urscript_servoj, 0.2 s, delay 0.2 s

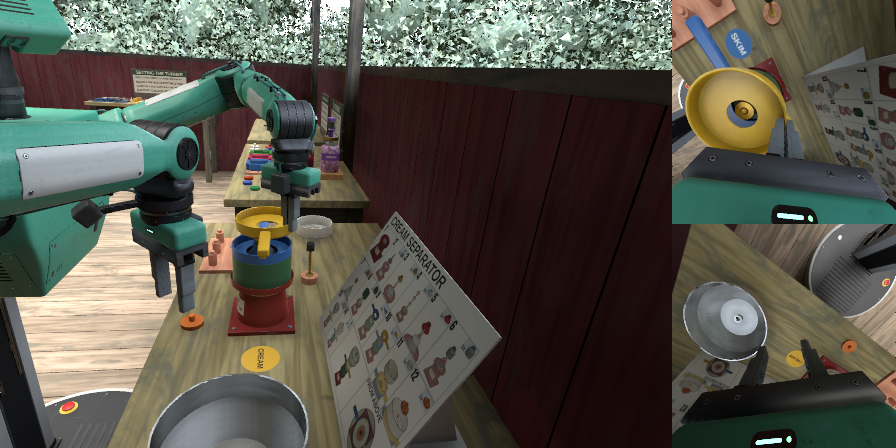R joints 136 63 -121 135 -69 85 21, 387 -274 221, 0 0 -100, -70 71 0, 48. L joints 115 12 -104 90 114 -83 128, 558 -33 234, 1 1 -100, 81 -58 0, 2. Torso joints 495. Base. Camera 532 -791 537, 15 92 -37, 99 -13 6
servoj([2.3709, 1.1037, -2.1045, 2.3573, -1.1960, 1.4866, 0.3663]) # right
rq_move(143) # right
servoj([2.0010, 0.2123, -1.8073, 1.5730, 1.9816, -1.4424, 2.2317]) # left
rq_move(250) # left
set_torso([0.495])
set_base([0.000, 0.000, 0.0000])

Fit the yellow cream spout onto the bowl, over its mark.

servoj([1.9906, 0.2147, -1.8096, 1.6009, 1.9803, -1.4300, 2.2654]) # left
rq_move(246) # left
set_base([0.000, 0.000, -0.0004])
